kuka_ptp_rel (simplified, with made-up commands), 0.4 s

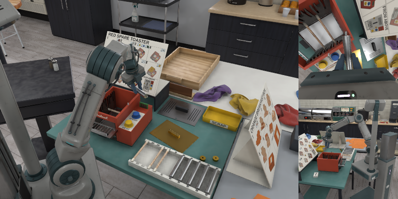R joints -9 27 50 98 -34 57 -38, 446 372 231, 22 7 -97, 92 32 23, 23. Torso joints 440. Base. Camera 136 -634 913, 28 77 -58, 94 -35 0

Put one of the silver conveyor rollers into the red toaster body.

PTP_REL {A1 -7.40, A2 3.30, A3 1.81, A4 -1.19, A5 -5.03, A6 -3.00, A7 -4.14}
GRIP(12.7)
